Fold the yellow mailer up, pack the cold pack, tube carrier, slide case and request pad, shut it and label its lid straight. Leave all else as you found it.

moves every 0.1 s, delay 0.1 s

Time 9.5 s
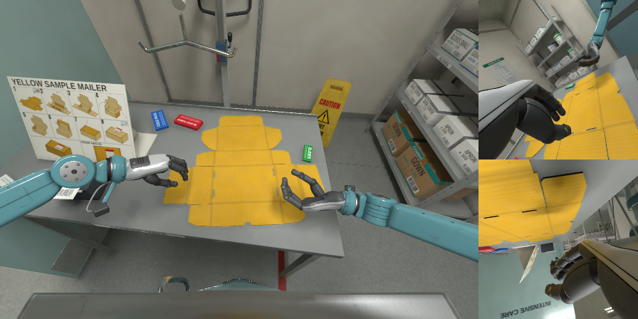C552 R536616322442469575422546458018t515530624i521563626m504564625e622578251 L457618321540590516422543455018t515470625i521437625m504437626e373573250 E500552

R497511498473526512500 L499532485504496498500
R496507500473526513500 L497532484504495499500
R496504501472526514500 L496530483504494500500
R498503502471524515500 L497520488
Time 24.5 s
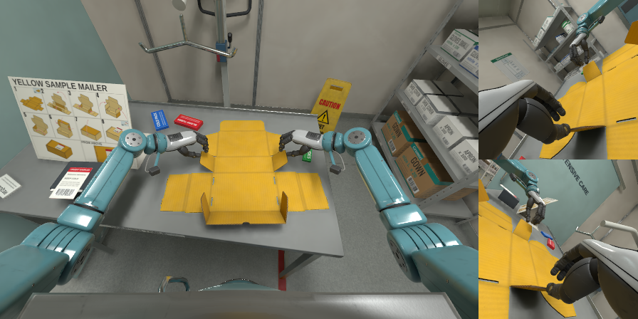C552 R539629362461590517425458550010t517537622i521563626m504563625e586598274 L468629361539590517424542450011t517463623i521437625m505437626e413599275 E500552

R476502506481500501500t503500501 L524502506480500499500t504500500
R478504504482500500500t500495502 L522505505482500499500t501505501
R479506503485499499500t498492503 L522507503485501500500t498508502
R479509500492496499500t496490503 L522509499492503501500t496510503
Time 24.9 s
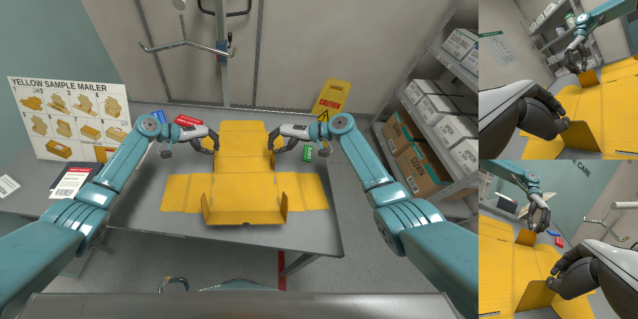C552 R529630362461592493424472559010t520538623i521563626m504563625e579593284 L477630362540591494424529441010t520462622i521437625m505436626e421593284 E500552

R478510497499493499500t496491502 L522510497499506502500t496509502
R479512495502492498500t496494501 L521512496502508502500t497507502
R479514496503491498500t497495501 L521513497503509502500t497505501m499500499
R480517498503491498500 L519517498502509502500
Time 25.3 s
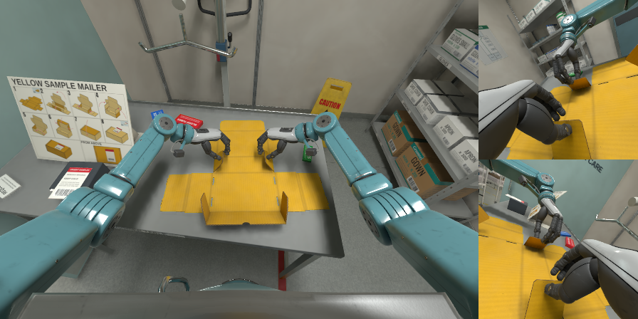C552 R520635361464593490417473550019t515529625i521563626m504564625e573591287 L486635360537592490418527450019t516471625i521437625m504437626e428592288 E500552

R483519498502491497500 L517520499502509503500
R487523498502491496500 L514522499502509504500
R491520498502490496500t500501500 L510519498502509504500t499500500
R498500498501490495500 L502500497501510505500t500499500
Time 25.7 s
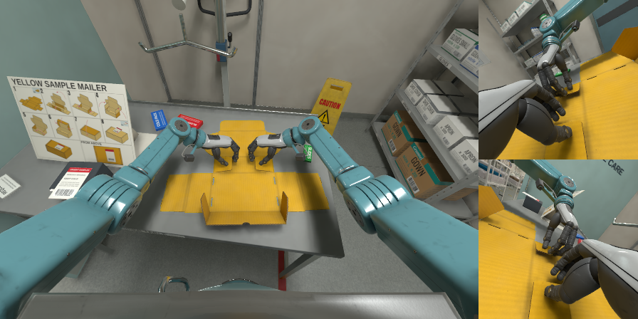C552 R515643360470595488410476537021t515527625i521563626m504564625e565587293 L492643360531594488411524462021t515473625i521437625m504436625e437587293 E500552

R505482497500490494500t499502499 L494482497500510506500t500498500
R515472499500490495500t500502499 L485472499501510505500t500498500
R523474498501490495500t500505500i500496500m500497500 L477474498501510506500t500496500i500501501m500502501
R529483498500490494500t500505500i500494500m500495500 L471483497500510506500t500493500i500503501m500504501
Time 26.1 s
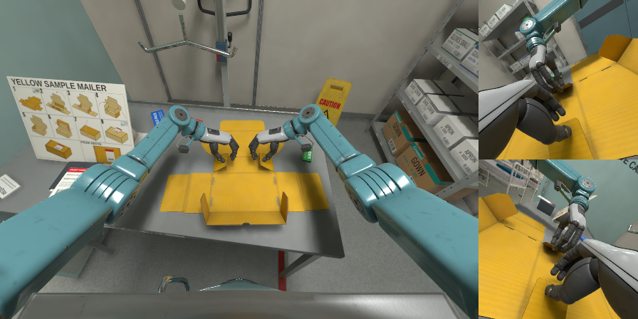C552 R521634359480597485404483523017t515530624i521562626m504563625e568583295 L486634358520597485404517476018t514470625i521437625m504437625e433583295 E500552

R531492499500490494500t500505500i500494500m500495500 L468492498500510506500i500505500m500505500
R525500498500490494500t500506500i500493500m500495500 L474500497500510505500t501494500i500507500m500506500
R515504497500490495500t500505500i500493500m500495500 L485504497500509505500t500494500i500507500m500506500
R507504498500493497500t500505500i500494499m500495500 L494505497500506504500t500494500i500506500m500506500
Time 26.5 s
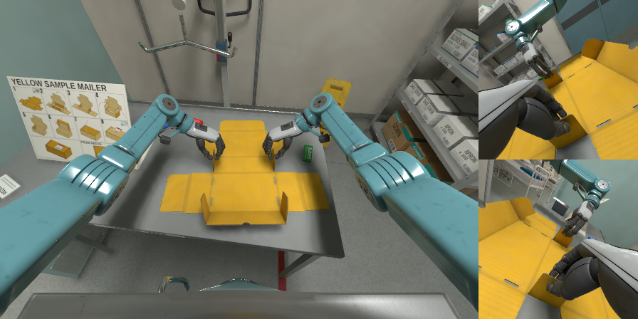C552 R531633358490598483401491509003t515537625i521554626m504557625e569577299 L475633357510598483401509490004t515463625i521444626m504443626e430579298 E500552

R502503498t500506500m500495500 L498504499t500494499i500506499m500506499
R501503498500500499500t501506498i499494498m500499499 Lt501493498i500506498m501503499
Rt502517493i498488495m500496497 L500502499t502482493i499512495m501505497
Rt504526487i498481491m500493495 Lt504472486i498517491m501509495
